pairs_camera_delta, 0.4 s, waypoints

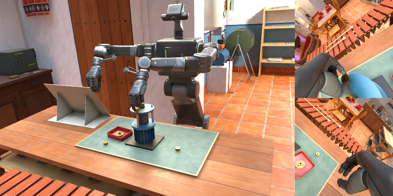R -291 -49 1414, 7 94 33, -33 33 -88, 11, tips 15 34 124, 24 60 125, 6 60 125, -10 40 66, -21 39 60. L -55 49 1219, 8 94 33, 40 -34 85, 8, tips 17 -31 124, 15 -64 125, 7 -44 68, -10 -40 61, -21 -39 54. Base. Camera 1519, -7 -94 -33

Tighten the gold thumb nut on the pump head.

R: position x=-1 y=+1 z=+0 rotation rx=+0.0 ry=+0.0 rz=+0.0 grip=+1 thumb thumb_x=+0 thumb_y=+0 thumb_z=+0 index index_x=+0 index_y=+0 index_z=+0 middle middle_x=+0 middle_y=+0 middle_z=+0 little little_x=+0 little_y=+0 little_z=+0 | L: position x=+1 y=+0 z=-1 rotation rx=+3.5 ry=+42.4 rz=+15.1 grip=-8 thumb thumb_x=-1 thumb_y=-10 thumb_z=-3 index index_x=+1 index_y=+10 index_z=-3 middle middle_x=+0 middle_y=+0 middle_z=-4 ring ring_x=+0 ring_y=-1 ring_z=-3 little little_x=-1 little_y=-1 little_z=-3 | base forward=+0 left=+0 turn_left=+0.0
